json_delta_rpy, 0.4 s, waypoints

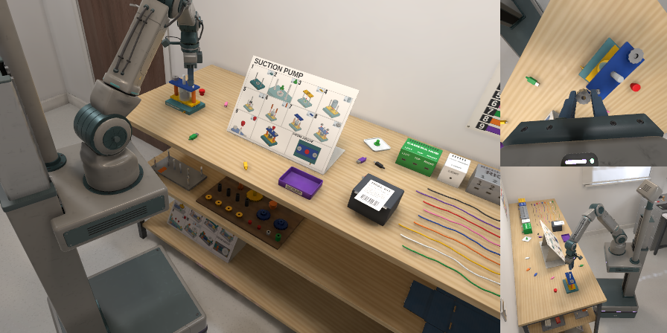R 483 316 148, -1 0 -100, 45 89 -1, 27. Base. Camera -116 -840 751, 49 61 -62, 81 -58 7

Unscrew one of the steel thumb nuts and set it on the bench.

{"arm": {"position": {"x": -16.1, "y": -14.7, "z": -20.9}, "rotation": {"roll": -0.5, "pitch": 0.1, "yaw": -24.9}, "grip": 0.00}}
